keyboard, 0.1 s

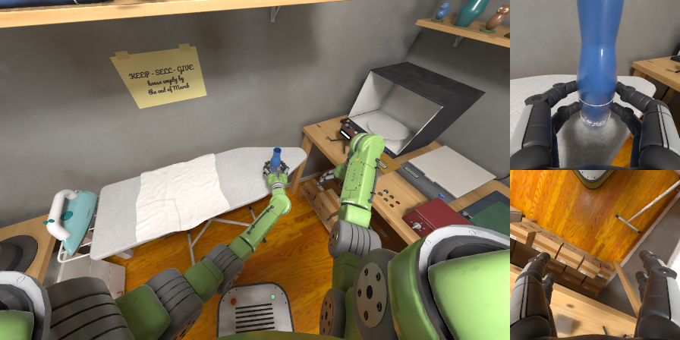R 356 631 399, -1 100 0, -82 0 57, 126, tips 18 -74 147, 18 74 147, -18 74 147, -18 -74 147. L 100 664 557, 0 21 98, 100 0 0, 47, tips 18 33 146, 18 -30 146, -18 -30 146, -18 33 146. Base. Camera 1618, 0 78 62, 100 0 0

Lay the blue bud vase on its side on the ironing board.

L> r5 x15
